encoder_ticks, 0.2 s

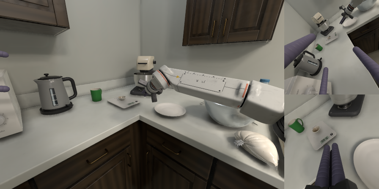R joints 130 27 69 80 76 54 -1, 817 -42 126, 80 29 -53, 53 -75 39, 8. L joints 162 -17 -74 103 150 -144 116, 490 393 283, 75 -59 -29, -66 -66 -36, 116. Torso joints 445. Camera 148 -3 337, 95 -3 -31, -3 -100 0
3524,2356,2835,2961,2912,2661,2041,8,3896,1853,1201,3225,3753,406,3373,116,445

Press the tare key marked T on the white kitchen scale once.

3476,2266,2830,2834,2931,2671,1998,0,3897,1854,1201,3224,3752,405,3374,116,445
